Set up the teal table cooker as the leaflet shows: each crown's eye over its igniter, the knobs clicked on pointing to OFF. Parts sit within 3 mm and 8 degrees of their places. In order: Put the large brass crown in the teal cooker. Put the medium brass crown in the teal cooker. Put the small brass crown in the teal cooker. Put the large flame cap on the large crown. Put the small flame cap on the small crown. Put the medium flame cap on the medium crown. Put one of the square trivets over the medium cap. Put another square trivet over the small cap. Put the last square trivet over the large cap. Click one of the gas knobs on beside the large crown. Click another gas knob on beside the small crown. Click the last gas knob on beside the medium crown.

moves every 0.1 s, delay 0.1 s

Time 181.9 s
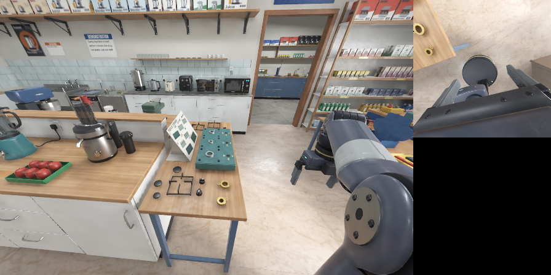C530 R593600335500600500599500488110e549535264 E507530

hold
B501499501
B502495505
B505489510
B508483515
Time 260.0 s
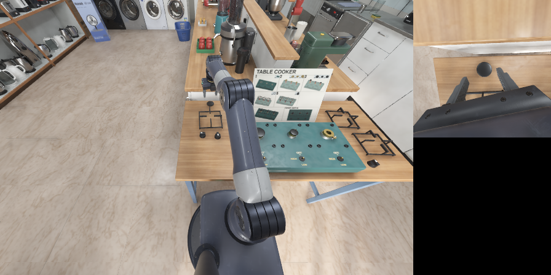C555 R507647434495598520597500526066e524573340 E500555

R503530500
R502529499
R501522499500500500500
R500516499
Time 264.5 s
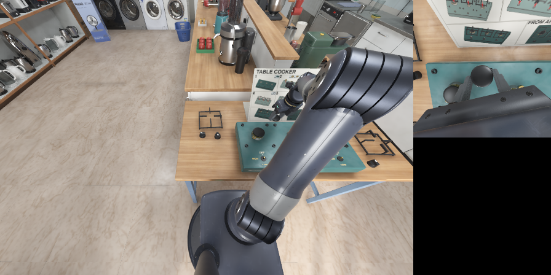C555 R592634372494598520596501527048e558535297 E500555

R554496486
R554497486500501499500
R554496486
R553496486
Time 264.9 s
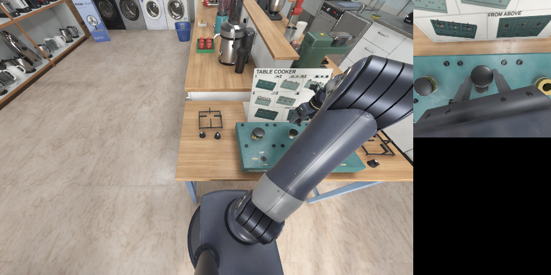C555 R616633366494598520597501526048e568538297 E500555

R553496486
R552496486
R552496486
R550498487
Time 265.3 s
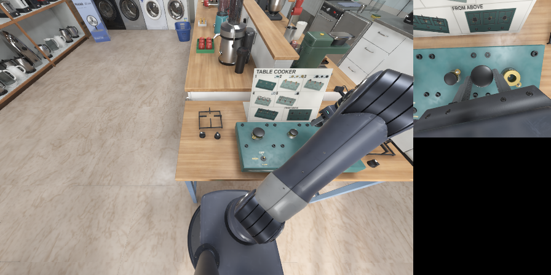C555 R639631360494598520597501526048e580544297 E500555

R545500488
R530505492
R517510495
R507511498
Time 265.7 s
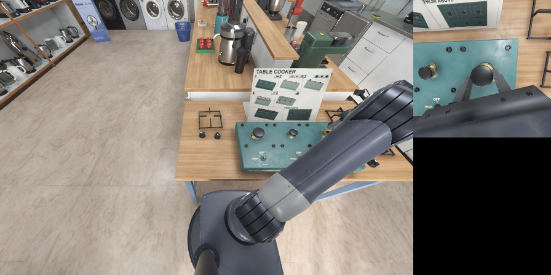C555 R656633356494598520597501526048e591552298 E500555

R501508499
R498505499
hold
R499500500
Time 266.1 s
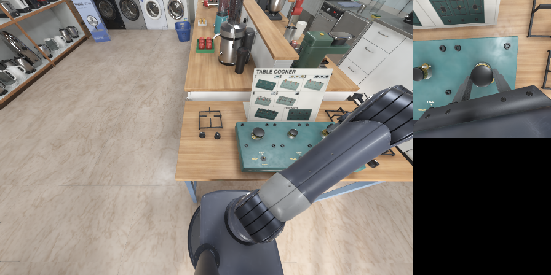C555 R657637356494598520597501526048e593554298 E500555

hold
hold
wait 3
R498499500
hold
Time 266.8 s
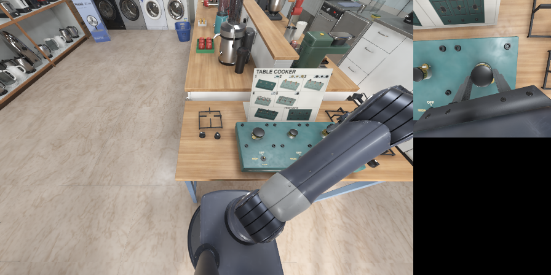C555 R657637356494598520597500526048e593554299 E500555

hold
hold
R500504499
R500509498
R499511498
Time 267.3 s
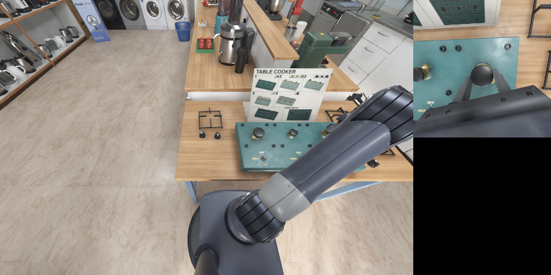C555 R657638356494598520597500526048e593554299 E500555

R499509499
R500508500
R499506500
R499503499
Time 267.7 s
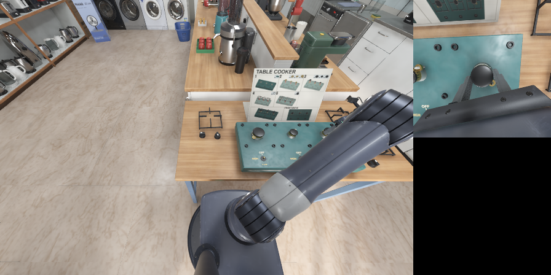C555 R657642356494598520597500526048e594555299 E500555

hold
hold
R499500500500500500510
hold
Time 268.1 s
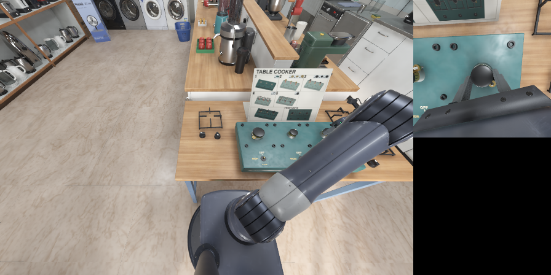C555 R657643355494598520597500526048e595556299 E500555

hold
hold
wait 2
R500493499
R500485499
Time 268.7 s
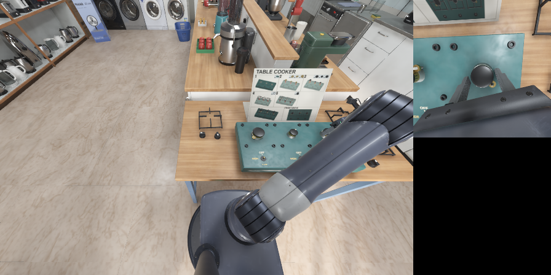C555 R657643356494598520597501526058e595556299 E500555

R499475499
R499470500
R499473499
R499482499
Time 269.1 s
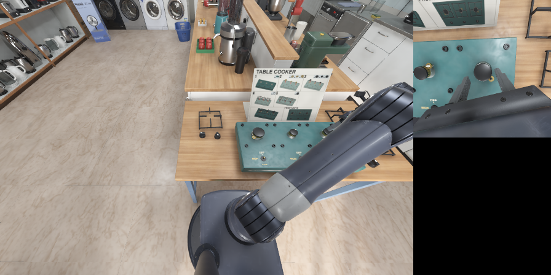C555 R657632356494598520597500526058e593553298 E500555

R499491499
hold
hold
hold
B500497500
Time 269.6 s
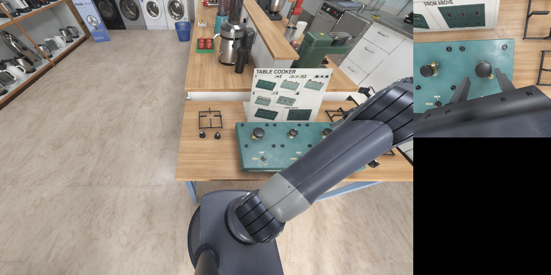C555 R657629355494598520597500526058e592552297 E500555

B500488500
B499476500
R502500500 B499463500
B499453499
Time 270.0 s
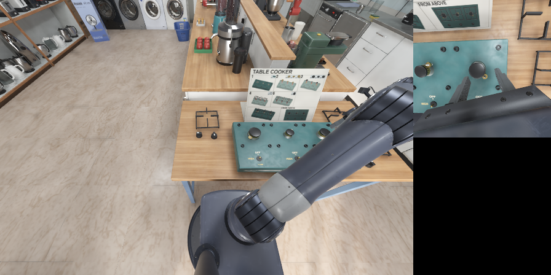C555 R657629355494598520597500526058e590552297 E500555

B499446499
B498441500
B498438500
B498438499
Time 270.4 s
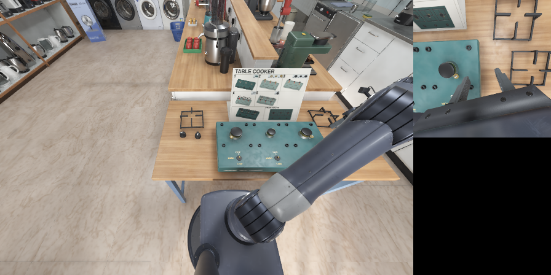C555 R657629356494598520597500526058e589552298 E500555

B499440499
B499446499
B499454500
B499465500
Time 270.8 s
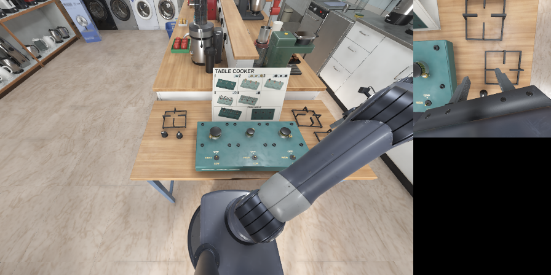C555 R657629356494598520597501526058e589552298 E500555

B499477500
B500489500
hold
hold
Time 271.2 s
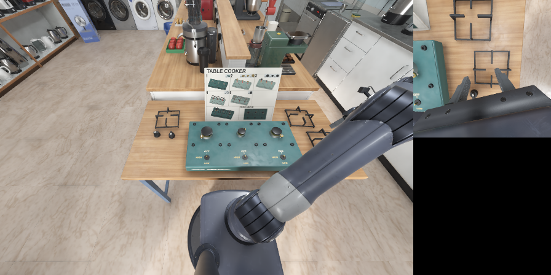C555 R656629356494598520597501526058e591552298 E500555

hold
hold
R503506503498503499467
R507514507495507499500
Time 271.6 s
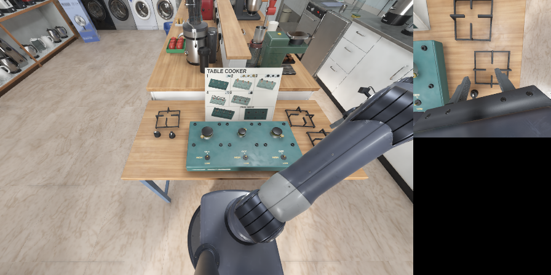C555 R657629356495598520597500525058e592552298 E500555

R512523511491513499500
R515527512488517498500
R512526512489515498500
R509521508492511499500
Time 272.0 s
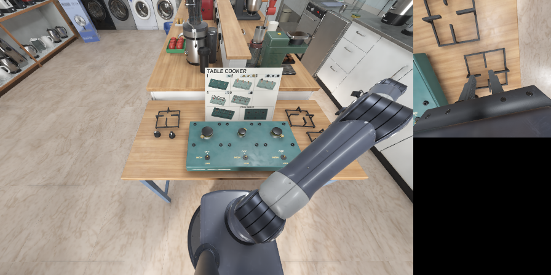C555 R663640360499600506600501505026e596562305 E500555

R504514504496507499500
R501508500
R499503499500500500500
R500501499
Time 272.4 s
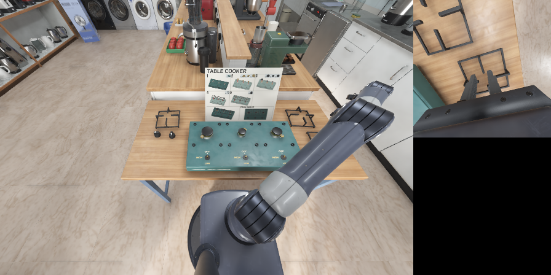C555 R664646362500600500600500497025e599570310 E500555

R500500500500500500500
hold
hold
hold
R499506499
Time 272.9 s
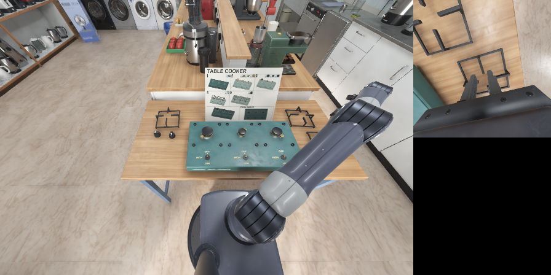C555 R665646362500600500600500497025e600570310 E500555

R499515499
R500520499
R500521499
R499519499
